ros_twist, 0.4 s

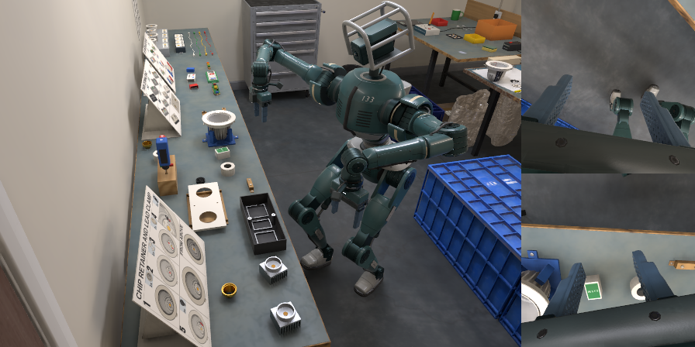R 359 -301 203, 0 0 -100, 16 99 0, 56. L 507 333 149, 0 0 -100, 1 -100 0, 80. Base. Camera 1291 921 971, -50 -65 -57, -79 61 0

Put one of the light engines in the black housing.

right_twist: {linear: {x: 0.000, y: 0.000, z: 0.000}, angular: {x: 0.00, y: 0.00, z: 0.00}}
right_gripper: {position: 0.056}
left_twist: {linear: {x: 0.000, y: 0.000, z: 0.000}, angular: {x: 0.00, y: 0.00, z: 0.00}}
left_gripper: {position: 0.080}
cmd_vel: {linear: {x: 0.294, y: -0.020}, angular: {z: -0.111}}
